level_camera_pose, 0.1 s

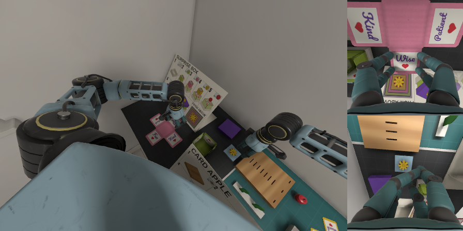R 330 533 163, 0 100 1, -77 0 -63, 0, tips 19 22 123, 19 32 139, -19 10 140, -19 -10 140. L 8 545 315, 0 100 1, -63 -1 78, 46, tips 19 31 131, 19 -31 131, -19 -31 131, -19 31 131. Base. Camera 666, 0 84 54, 100 0 0
R582633291500600501423500437000t500500500i500500500m500500500r500500500 L502636329500600501437499578046t500500500i500500500m500500500r500500500 B500500500

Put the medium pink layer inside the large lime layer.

R589633289500600500423500437000t500506495i500490499 L508633325500600500436500577031t500493499i500511498m500510498r500489498
